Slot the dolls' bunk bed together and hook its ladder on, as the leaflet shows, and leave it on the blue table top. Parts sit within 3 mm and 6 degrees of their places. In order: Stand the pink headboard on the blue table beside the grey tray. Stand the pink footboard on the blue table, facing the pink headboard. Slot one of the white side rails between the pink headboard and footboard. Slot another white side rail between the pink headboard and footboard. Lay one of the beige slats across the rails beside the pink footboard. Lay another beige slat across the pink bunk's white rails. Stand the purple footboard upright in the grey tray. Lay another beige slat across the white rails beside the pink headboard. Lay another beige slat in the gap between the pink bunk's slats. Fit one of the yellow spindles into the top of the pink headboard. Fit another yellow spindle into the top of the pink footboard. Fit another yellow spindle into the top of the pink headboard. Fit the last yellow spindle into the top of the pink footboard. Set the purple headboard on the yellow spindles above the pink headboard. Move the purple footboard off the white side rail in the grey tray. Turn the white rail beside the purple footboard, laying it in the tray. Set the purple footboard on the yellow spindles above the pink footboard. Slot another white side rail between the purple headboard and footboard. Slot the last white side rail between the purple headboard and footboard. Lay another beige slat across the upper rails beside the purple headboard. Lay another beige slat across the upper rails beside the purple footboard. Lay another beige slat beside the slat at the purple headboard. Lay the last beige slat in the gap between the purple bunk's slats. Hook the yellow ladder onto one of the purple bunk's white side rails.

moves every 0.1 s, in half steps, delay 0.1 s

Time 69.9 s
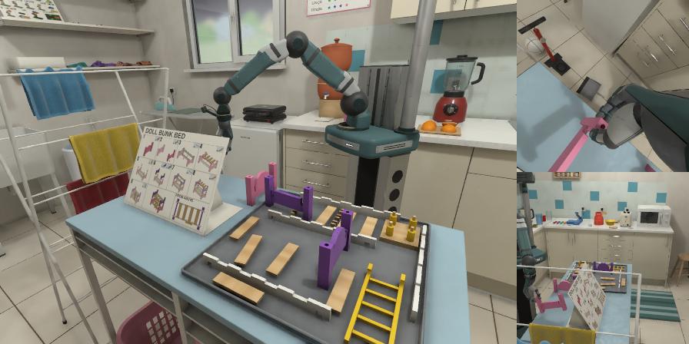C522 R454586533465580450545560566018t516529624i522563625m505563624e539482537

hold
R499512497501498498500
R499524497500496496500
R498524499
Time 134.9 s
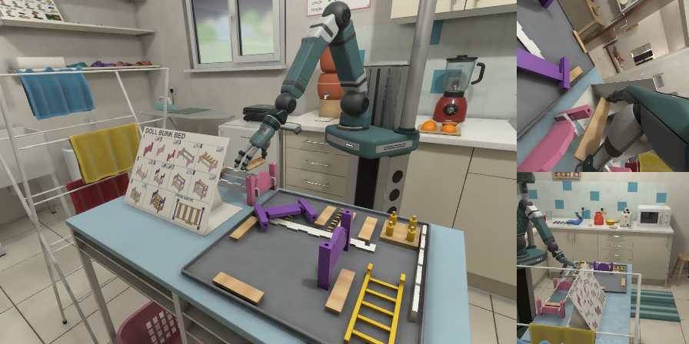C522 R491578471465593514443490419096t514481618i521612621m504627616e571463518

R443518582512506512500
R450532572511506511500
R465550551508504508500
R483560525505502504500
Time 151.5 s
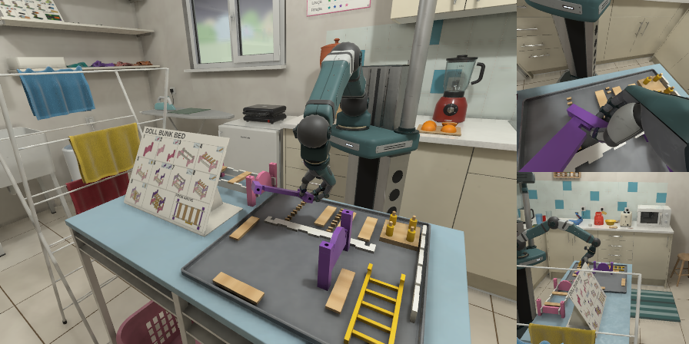C522 R532589425455584531590541517015t516531624i521562625m504561625e567498471

R492486488474516519500
R494488489474516519500
R494488489473516517500
R492490488473516517500
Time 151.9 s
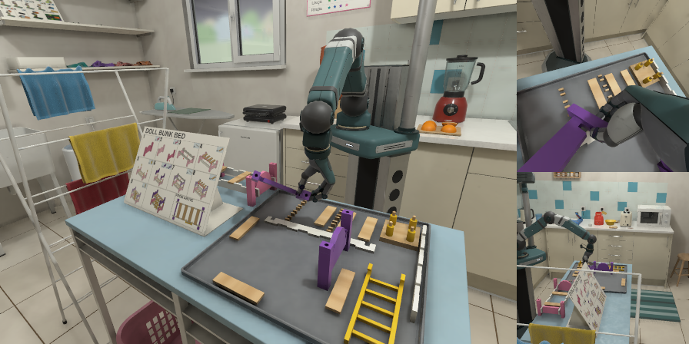C522 R530586422447582521584555497015t516531624i521563625m504561625e570488477

R492492488473518517500
R492492488474518515500
R494492489472516514500
R494496489472516514500
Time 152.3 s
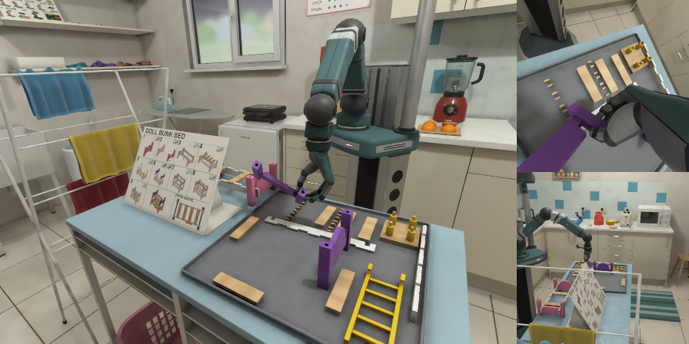C522 R528585419440579512575561474015t517531624i521563625m504561625e573481483

R493498491473516512500
R491498490471516512500
R492498488471516512500
R494502489470516509500
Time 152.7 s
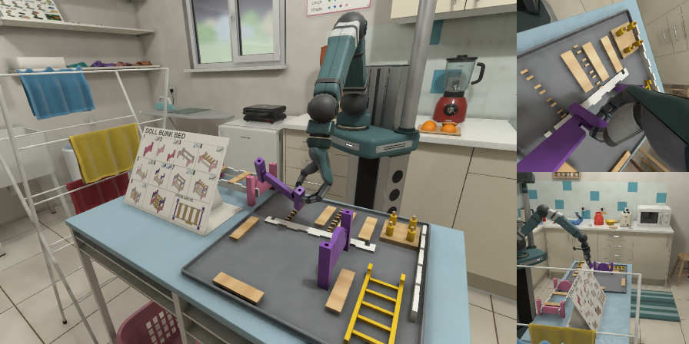C522 R526584416434575503564559452015t517531624i521563625m504560625e575476488

R492504488470516509500
R492504488470516509500
R492504488468514508500
R492506488468514508500
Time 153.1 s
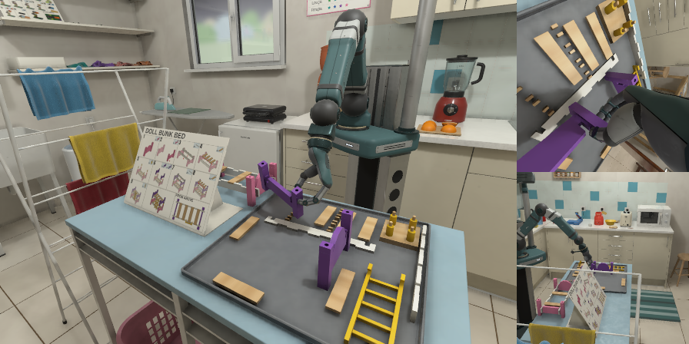C522 R524585413429570495554550432015t518531624i521563625m504560625e576474490

R491508490469514506500
R491508490469514506500
R491506490469512506500
R491506490472510505500
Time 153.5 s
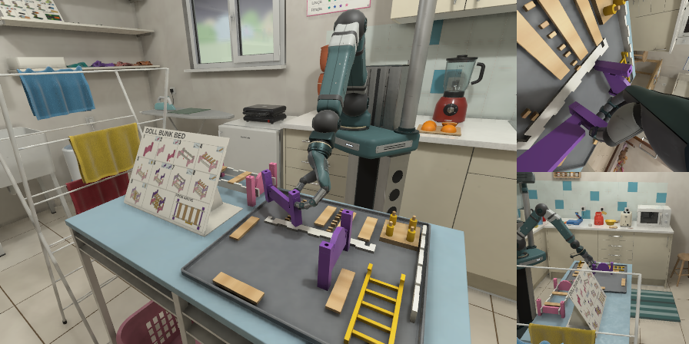C522 R522586410425564486544533416015t518531624i521563625m504560625e576474490

R493506491476508505500
R496504494483506504500
R497502497488504502500
hold
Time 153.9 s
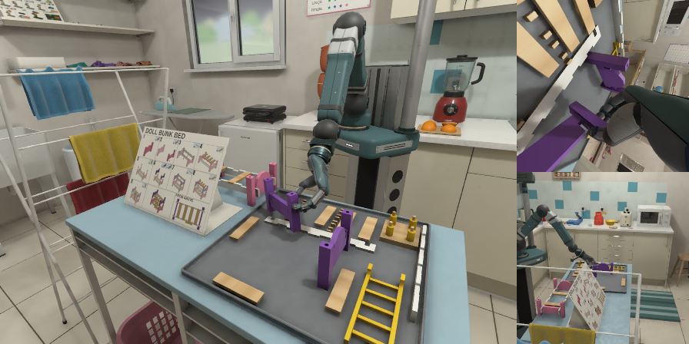C522 R521587407422560480538520410015t518531624i521563625m504560625e574476488

hold
hold
R499502502503498503500
R499506502504496506500
R499506502506494507500
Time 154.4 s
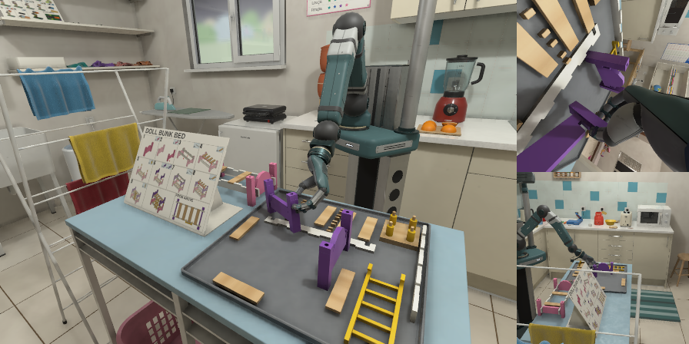C522 R521588407422559480538519410015t518531624i521563625m504560625e574476488

R499506502507494505500
R499506502507494505500
R499506502506494507500
R499506502506494507500
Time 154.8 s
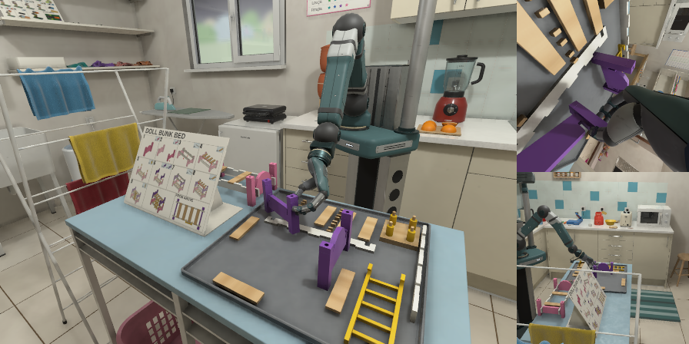C522 R521589408420557479541525412015t518531624i521563625m504560625e574477487

R499508502506494507500
R500514500
R500520500502498501500
R497518501
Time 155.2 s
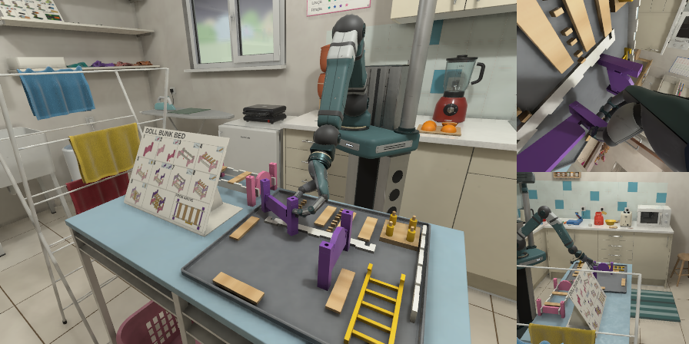C522 R521591408419554477544530415015t518531624i521563625m504560625e573478486

R497512501
R499506502
hold
hold
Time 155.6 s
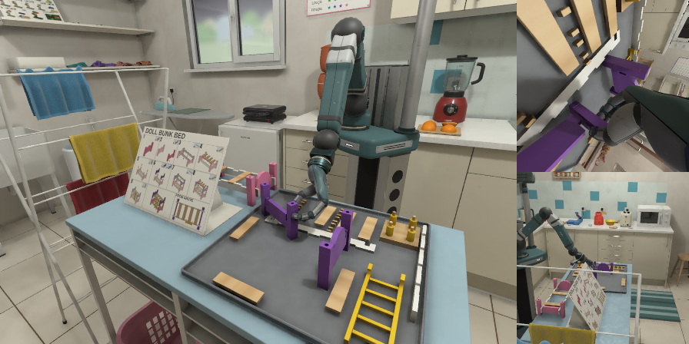C522 R521594408419554477544530415015t518532624i521563625m504560625e572480484

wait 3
R497500501
hold
hold
Rt500513496i500492497m500496498
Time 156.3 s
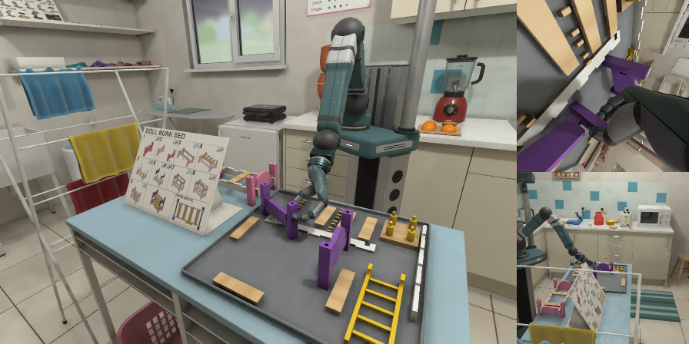C522 R521594408419554477544530415015t518531624i521564625m504560625e572480484

Rt500504499i500497499m500499499
Rt500499500i500501500m500501500
Rt500497500i500503500m500503500
Rt500495500i500505500m500505500
Rt498490500i500510500m500512500
Rt497492500i500507500m500510500
Rt497496500i500503500m500506501
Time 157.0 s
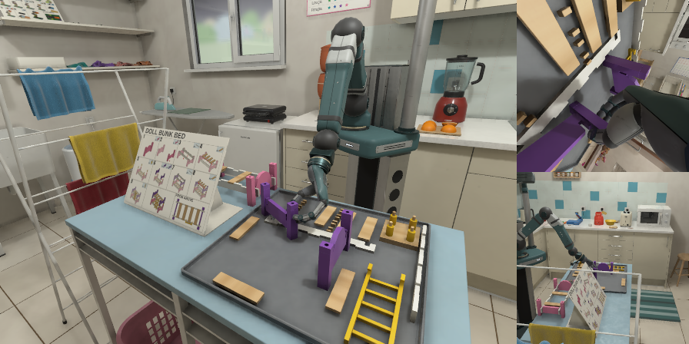C522 R520594408419554477544530415027t518525624i521570625m504566625e572480484

Ri500499500
hold
hold
hold
R519488506500496500500
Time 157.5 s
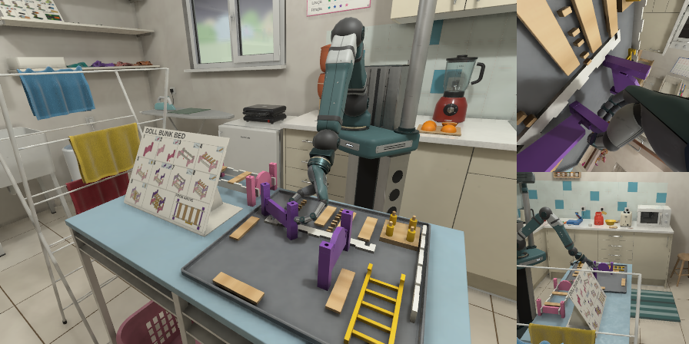C522 R520594408419554477544530415036t515521624i521572625m504572626e572480484

R538476514
R539474515498498495500
R531484513498504490500
R519496512496512483500
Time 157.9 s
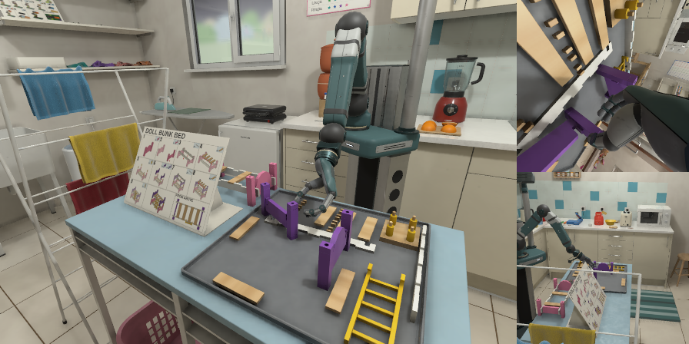C522 R528590410420556476546528416036t515521624i521572625m504572626e576476487

R514502513494518478500
R512504514493520475500
R512506514493522475500
R512508514494524473500
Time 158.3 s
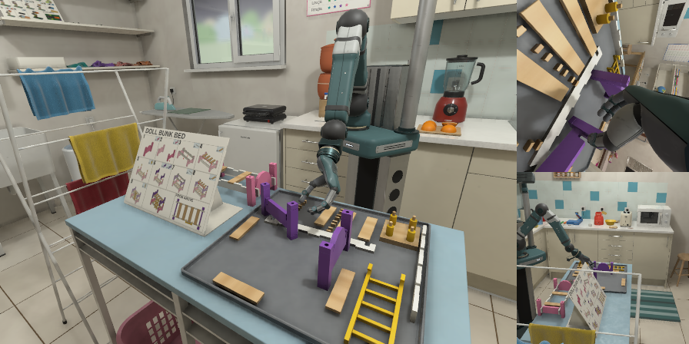C522 R531591413428567483538517409036t515521624i521572625m504572626e577474489

R512506514494524473500
R511506515493524475500
R509508515493524475500
R509508515493524475500
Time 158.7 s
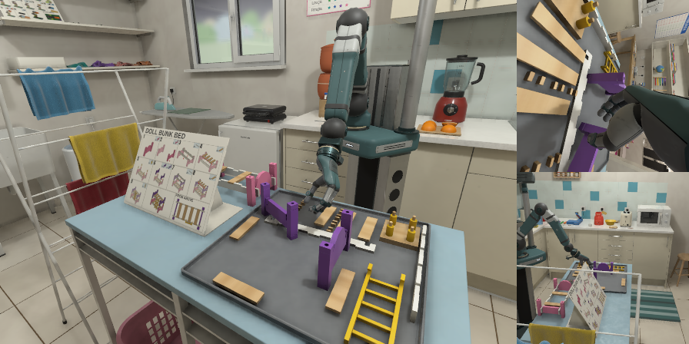C522 R534593417442581492521505402036t515521624i521572625m504572626e577473491

R511506515493524475500
R511506515495524476500
R509508515495524476500
R509508515492526477500
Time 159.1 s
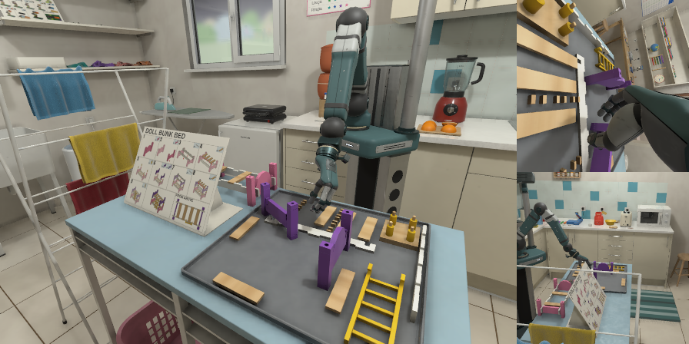C522 R537595420455589497505499400036t515521624i521572625m504572626e577472492

R509506515492526477500
R511506515495526476500
R511508515495526476500
R509510515494526478500
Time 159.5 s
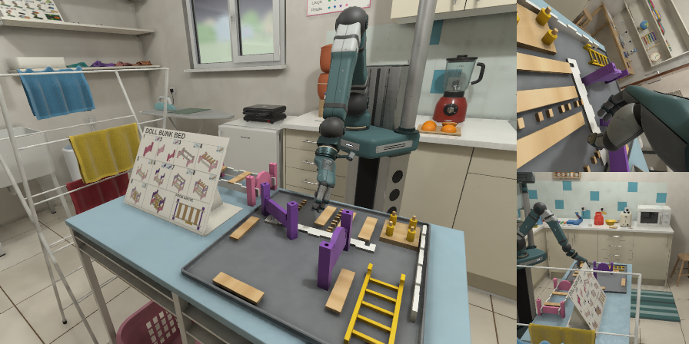C522 R540597424472596500484495401036t515521624i521572625m504572626e577472493

R509508515494526478500
R510508517494526478500
R510508517494526478500
R508510517494528478500
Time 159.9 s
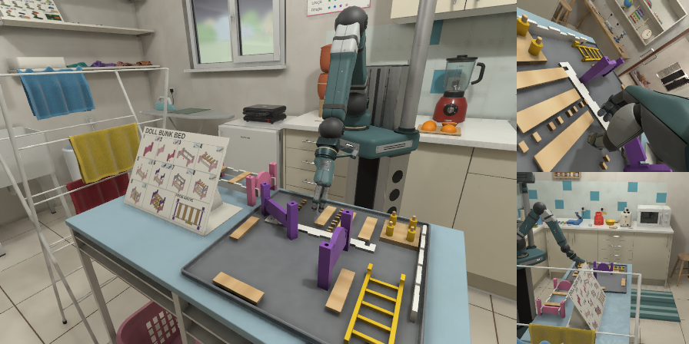C522 R543599427488599499463495407036t515521624i521572625m504572626e577471493

R508510517495526481500
R509508515494524482500
R508506512496522483500
R505504509498516488500
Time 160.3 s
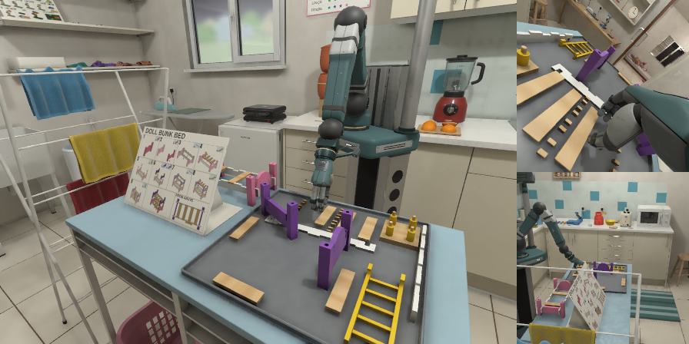C522 R545601430503600496445498416036t515521624i521572625m504572626e577471494

R503504508499510493500
hold
hold
hold
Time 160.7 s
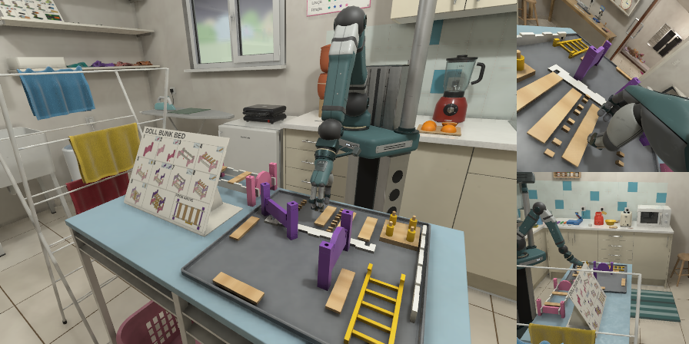C522 R546602431507600495440500420036t515521624i521572625m504572626e576471494

Rt500498500i500503500m500501499
Rt500485501i500518499m500510500
Rt497466498i500539493m500527498
Rt498453488i500547486m500543491
Rt500460483i500538483m501546484
Rt501474483i500521487
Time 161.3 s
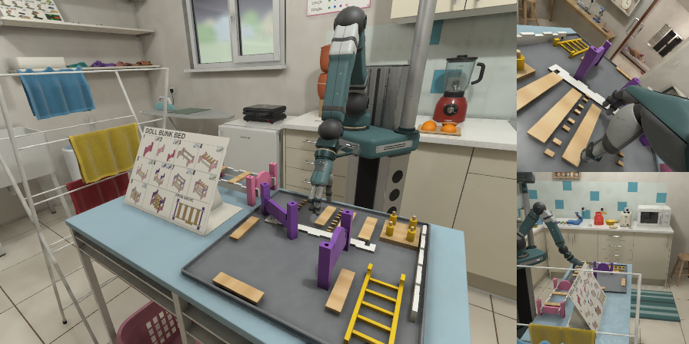C522 R546602431507600495440500420096t513490623i521609620m504598623e576471494

Rt502488490m500516490
Rt502495495i500503498m500505496
hold
R500508500t500507507i500488510m500488510
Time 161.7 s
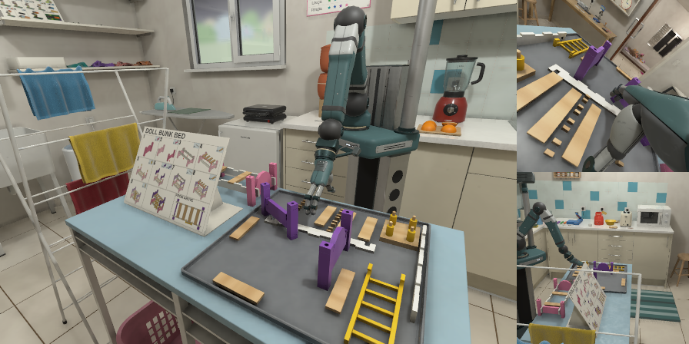C522 R546602431507600495440500420096t515464607i521629607m504630609e576471494

R500520500t500512510m500488510
R500522500t500510508i500496503m500498501
R500512500t500513506i499493502m500497499
Rt500499499i500498502m500497502
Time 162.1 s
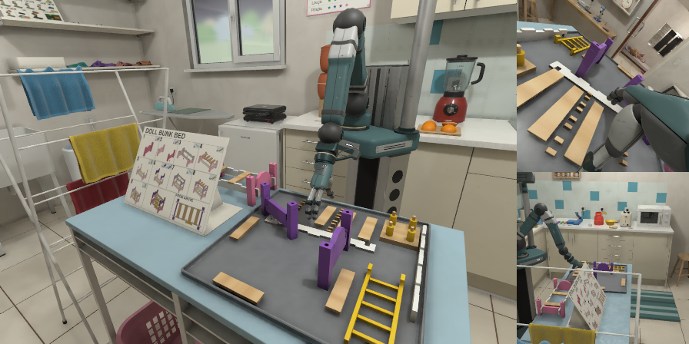C522 R546605431507600495440500420096t515473615i521620615m504621616e575473492

Ri500498502m500497503
Rt500496498i500500501m500498503
Rt500501500
R500500500t500506503i500494503m500497501
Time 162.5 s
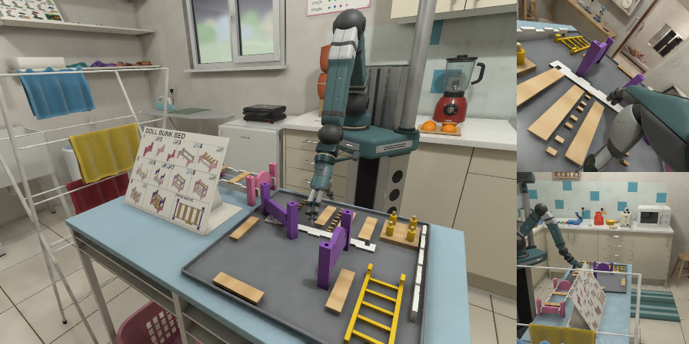C522 R546605431507600495440500420096t515474615i521618617m504619617e575473491

R500512500t500499500i500500501m500499500
R501528498t500499500i500501500
R501530498t500499500m500501500
R500524500
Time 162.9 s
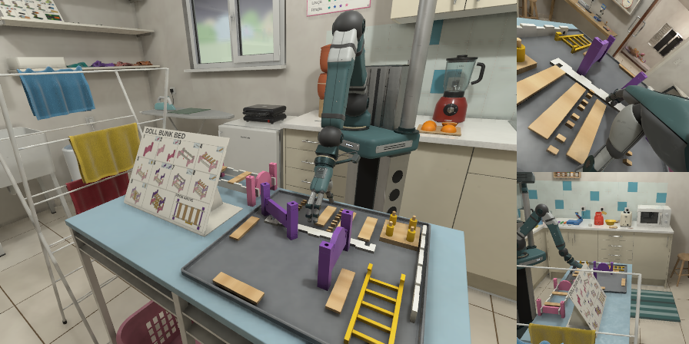C522 R546608431507600495440500420096t515476616i521616618m504617618e574475489

R500512500
hold
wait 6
Rt500505503i500494504m500495504
hold
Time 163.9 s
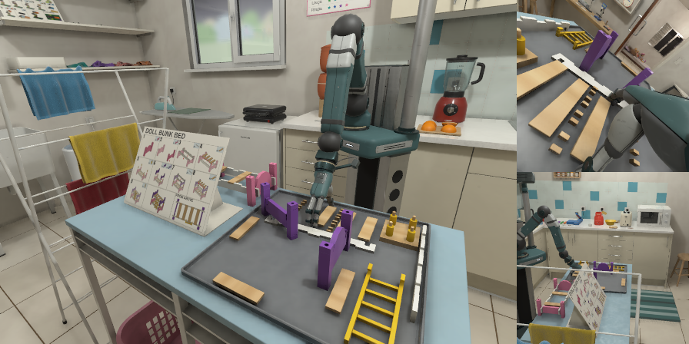C522 R546612431507600495440500420096t515476617i521617617m504618618e573477487

Rm500495503
R502502501t500500499i500497501m500498500
Rt500503501i500495502m500497500
Rt500507502i500493502m500497500
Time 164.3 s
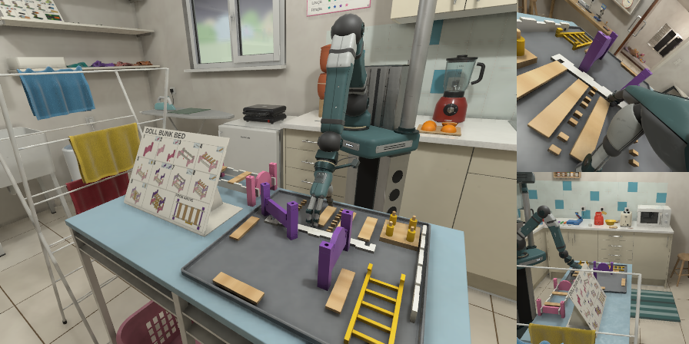C522 R546611431507600494440500420096t515479618i521613620m504615621e573477487

Rt500509503m500496501
Rt501509503i500493502m500496501
hold
Ri499492503
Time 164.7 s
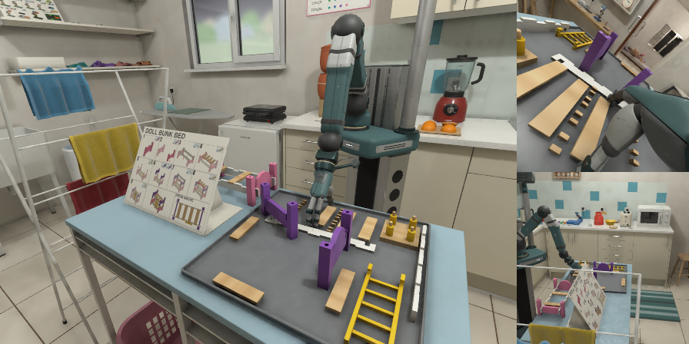C522 R546611431507600494440500420096t515481619i522612620m504614620e573477487

hold
Rm500506498
Rt500507502
hold
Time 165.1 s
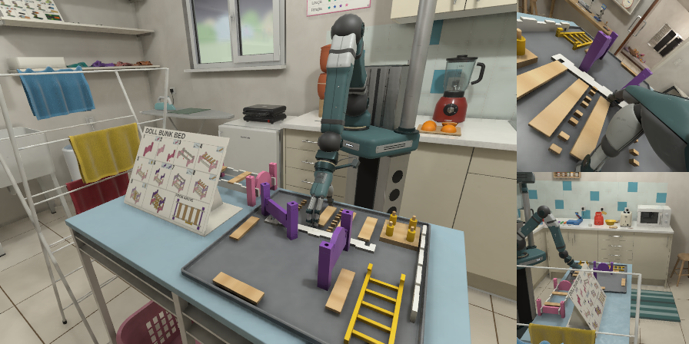C522 R546611431507600495440500420096t515481619i521613620m504616620e573477487

Rm500506498
Rm500506498
Rt499506502m500506497
Rm500505498
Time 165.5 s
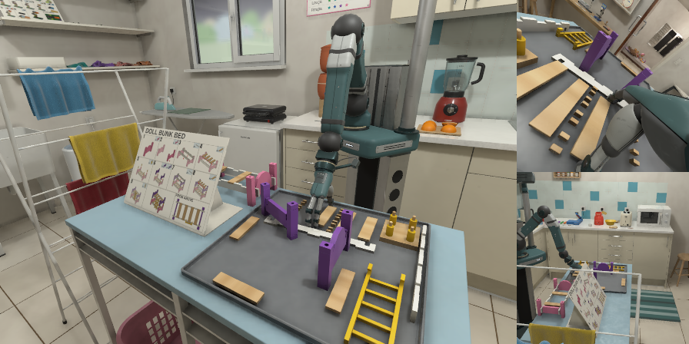C522 R546612431507600495440500420096t515481619i521613620m504624617e573477487

hold
hold
hold
R497482503
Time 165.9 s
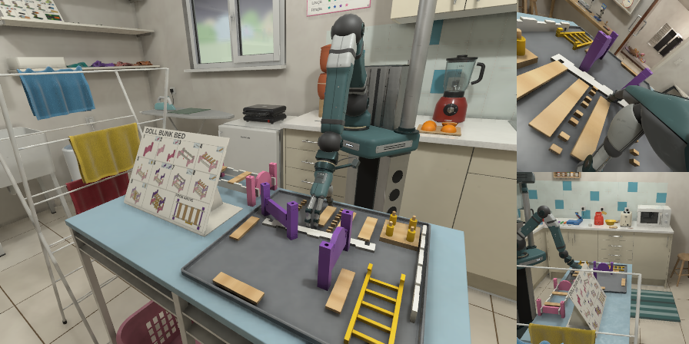C522 R546612431507600495440500420096t514481619i521613620m504628616e573477487

R489462511501500503500
R474450526501500507500
R459446541502500510500
R446442551503500512500
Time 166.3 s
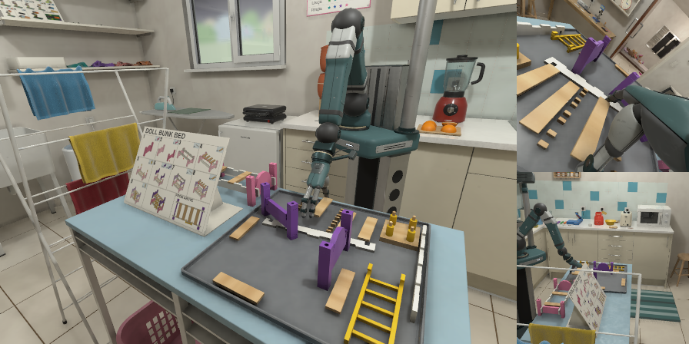C522 R542603435504600495440499420096t514480618i521612620m504628616e574473493

R439438557504502515500
R436436559504502515500
R435438561506502516500
R431438560508502517500
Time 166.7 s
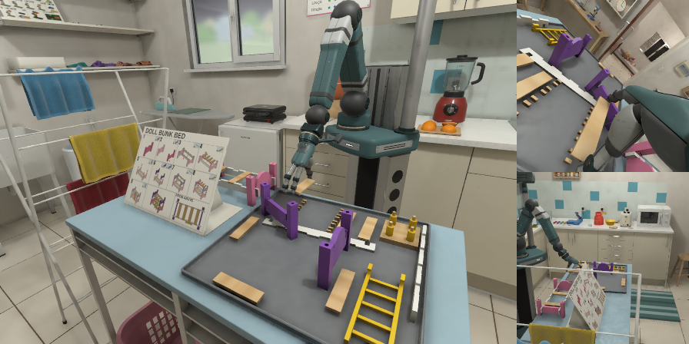C522 R529590447493600498440494420096t514480618i521612620m504628616e577464507

R430442562509502515500
R429448565511502515500
R425454568510502517500
R422464571512502518500
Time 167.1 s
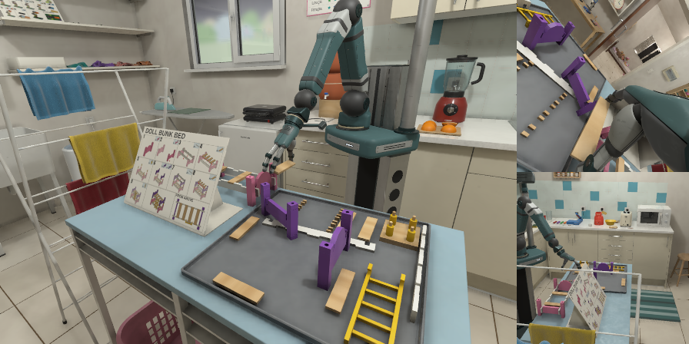C522 R514577460481598505440492421096t514480618i521612620m504628616e581460519

R422476571513502516500
R430494563512502514500
R442514554510502513500
R449532548511500511500
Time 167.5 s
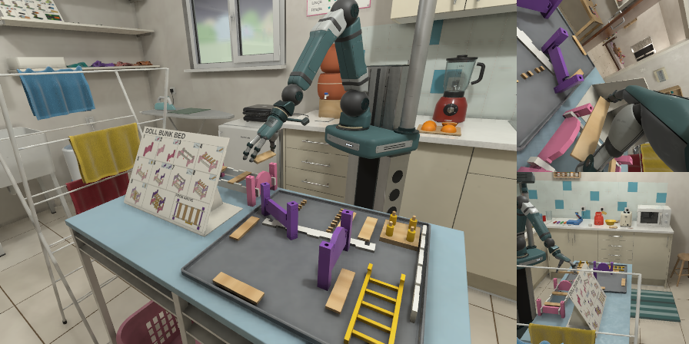C522 R499574474471595513439492421096t514480618i521612620m504628616e580459523

R454550541509500510500
R468566530506502507500
R481576518503500503500
R492566509
